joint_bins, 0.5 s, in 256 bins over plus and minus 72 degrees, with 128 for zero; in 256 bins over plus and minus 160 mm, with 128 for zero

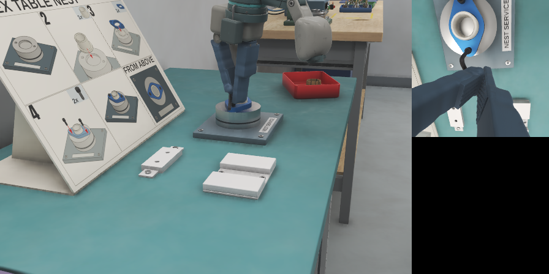R joints -27 44 110 -12 19 -53, 518 234 87, 14 0 -99, -99 -3 -14, 0. Torso joints 315. Camera 19 829 297, 65 -67 -35, -72 -69 -2

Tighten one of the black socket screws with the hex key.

137 135 111 140 136 91 0 128
